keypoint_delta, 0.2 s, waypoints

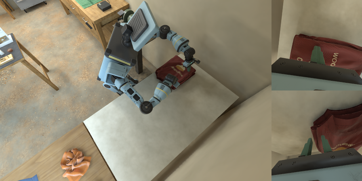R 293 1105 653, 37 89 28, -62 1 78, 31. L 444 1100 806, 20 96 -18, -78 4 -62, 0. Base. Camera 1215, -6 88 48, 100 7 0

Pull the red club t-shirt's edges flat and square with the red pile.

R500500500 L500505500496500497504500503 B500500500
